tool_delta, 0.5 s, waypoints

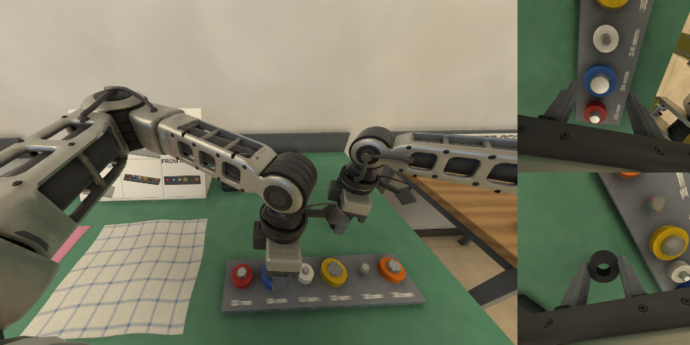R 199 353 274, 0 100 1, -30 1 -95, 38. L 36 346 166, 0 100 -1, -5 -1 -100, 65. Base. Camera 430, 0 59 81, 100 0 0

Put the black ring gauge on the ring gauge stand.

R586581499499500500490 L500500500 B500500500
